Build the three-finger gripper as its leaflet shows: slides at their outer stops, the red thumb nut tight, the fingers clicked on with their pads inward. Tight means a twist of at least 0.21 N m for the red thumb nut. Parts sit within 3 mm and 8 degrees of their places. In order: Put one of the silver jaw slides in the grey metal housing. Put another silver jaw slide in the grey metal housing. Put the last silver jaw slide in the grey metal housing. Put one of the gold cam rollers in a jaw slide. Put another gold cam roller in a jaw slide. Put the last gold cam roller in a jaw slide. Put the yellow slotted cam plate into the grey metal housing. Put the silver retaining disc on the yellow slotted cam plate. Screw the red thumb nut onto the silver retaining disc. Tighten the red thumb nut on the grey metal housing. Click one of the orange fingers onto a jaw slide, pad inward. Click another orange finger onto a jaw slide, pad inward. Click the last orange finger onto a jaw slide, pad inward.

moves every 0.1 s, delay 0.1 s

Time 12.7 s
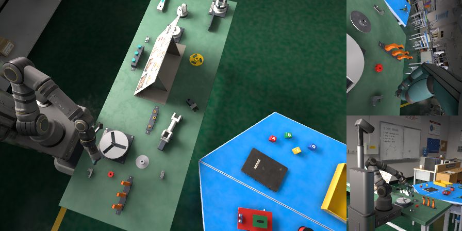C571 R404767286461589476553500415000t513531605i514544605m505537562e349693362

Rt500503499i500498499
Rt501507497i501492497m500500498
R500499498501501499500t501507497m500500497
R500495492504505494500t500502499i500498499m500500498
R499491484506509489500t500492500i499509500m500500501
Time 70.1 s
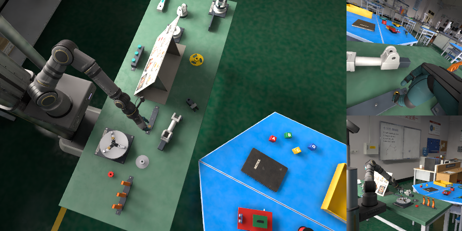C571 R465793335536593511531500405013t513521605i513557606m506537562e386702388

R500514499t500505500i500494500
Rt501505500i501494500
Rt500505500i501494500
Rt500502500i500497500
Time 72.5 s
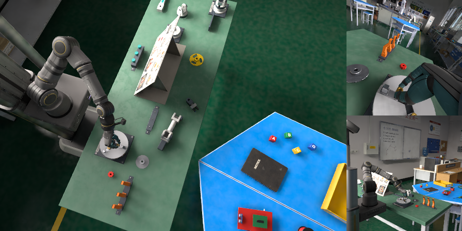C571 R427784306533593483455499411003t513527605i514549606m506537557e383707398

R501503499
R501506499
R501507498
R501507499
R500507499
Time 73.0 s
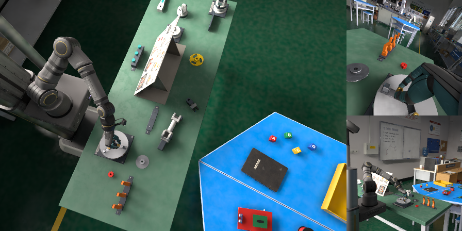C571 R427786306533593483455499411003t513527605i514549606m506537557e384708398

R500508499
R500507499
hold
hold
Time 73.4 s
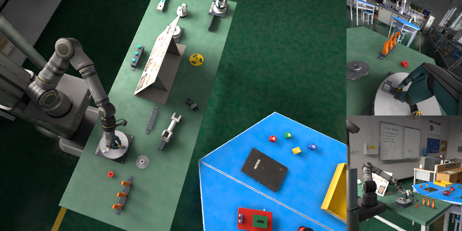C571 R427789306533593483455499411003t513527605i514549606m506537557e385709398

Rt502508498i500493498m500500499
R500500499
hold
hold
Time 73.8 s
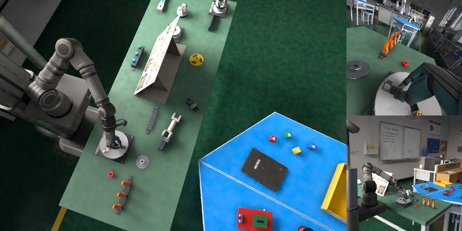C571 R427789306533593483455499411003t514527605i513549606m506537556e385709398

Re501505504
Re502514509
Re503523515
Re504529517
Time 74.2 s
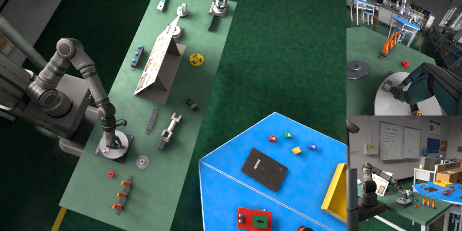C571 R427789306533593483455499411003t514527605i513549606m506537556e386711399

Re504532517
Re504536517
Re503540516
R500501499t500504499i500497499e502534512
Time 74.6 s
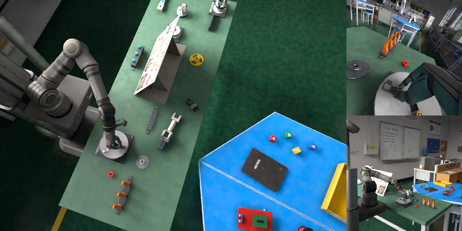C571 R427789306533593483455499411003t514527605i513549606m506537556e387721405

Rt500499500i500501500
R500502499
R500501499t500498500i500502500
R500499499t500498500i500502500
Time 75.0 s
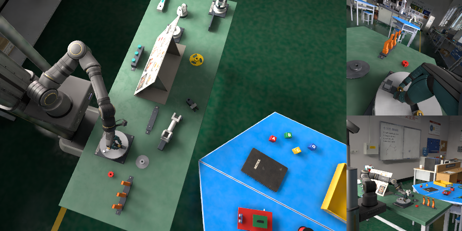C571 R427789306533593483455499411005t514526605i513551606m506537556e387730407

R500497499t500496500i499504500
R500493499t499491499i499510499m500500502
R500489499t499488499i499513499m500500504
R500481502i500512499
R499471507500501500500m499500504
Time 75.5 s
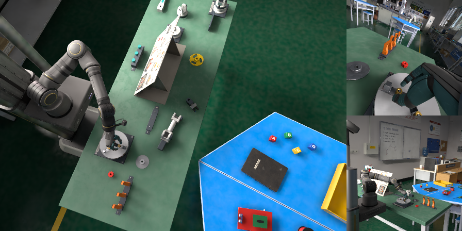C571 R427787306533593483455499411016t513519604i512559605m506537558e387729408

R495463519500501499500i501503500
R490459533
R484463546500501499500m500500501
R477471554499501499500
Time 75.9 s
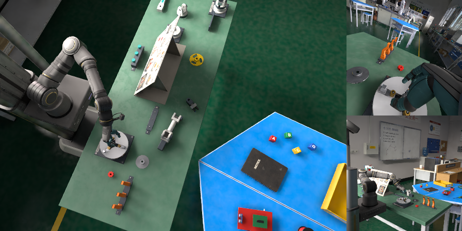C571 R426776312534593482454500411026t513513604i513566605m505537561e381727412

R472483556e438520531
R469492553500501499500e436524526
R472501543
R479509530
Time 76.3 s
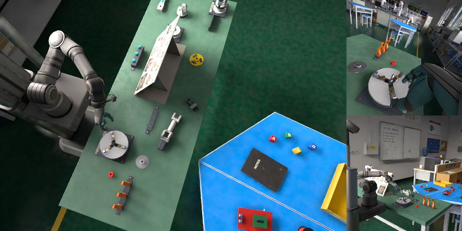C571 R417768331535592481453500411026t513513604i513566605m505537562e360732423

R488511517500501500500
R495508507
hold
R500501499
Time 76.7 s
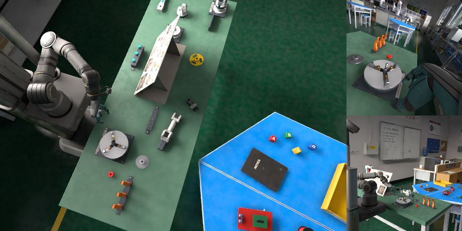C571 R411771339536591481453500412026t513513604i513566605m505537562e348738426

hold
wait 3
Re504513500
Re507526501
Re510536499
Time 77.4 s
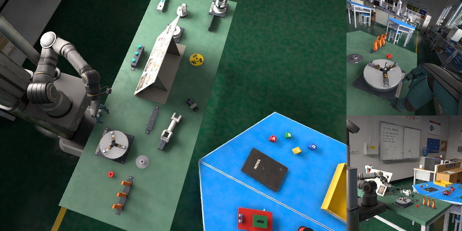C571 R411771339535592481453500412026t513513604i513566605m505537562e348738426

Re510538498
hold
Re504514498
hold
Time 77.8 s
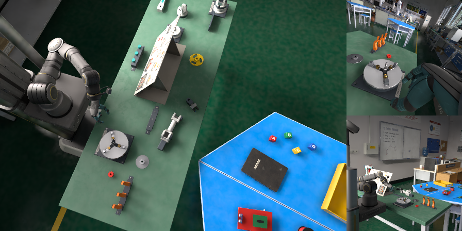C571 R411771339535592481453500412026t513513604i513566605m505537562e351750426

hold
hold
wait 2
B500504500
B500511500
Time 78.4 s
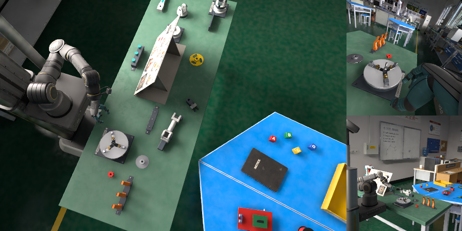C571 R411771339535592481453500412026t513513604i513566605m505537562e352751425

B501518500
B501524500
B501531500
B501537501
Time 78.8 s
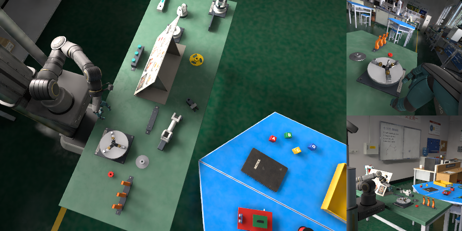C571 R414771345535592481453500412026t513513604i513566605m505537562e354751431

B502543501
B502549501
B502555500
B502559500
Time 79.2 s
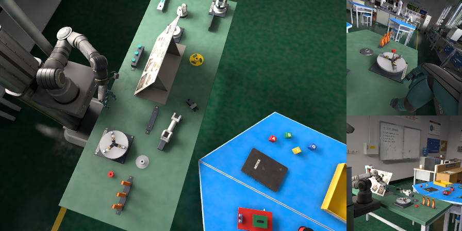C571 R420771361535592481453500412026t513513604i513566605m505537562e360751448

B503563500
B503567501
B503571501
B503573501
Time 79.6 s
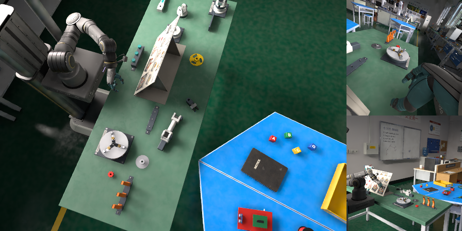C571 R429771385535592481453500412026t513513604i513566605m505537562e369751471

B503575501
B503576501
B503578501
B503578500
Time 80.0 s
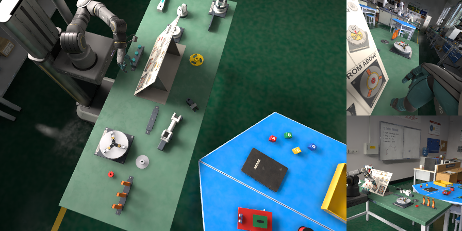C571 R439771414535592481453500412026t513513604i513566605m505537562e379751500

B503577500
B502576501
B502575501
B503573501
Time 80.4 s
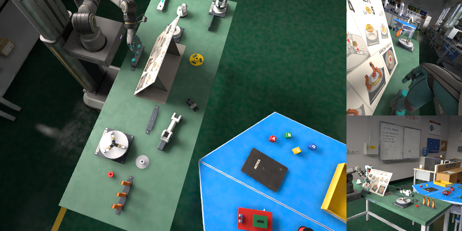C571 R450771444535592481453500412026t513513604i513566605m505537562e390751530

B503569501
B503565501
B502562500
B502558500
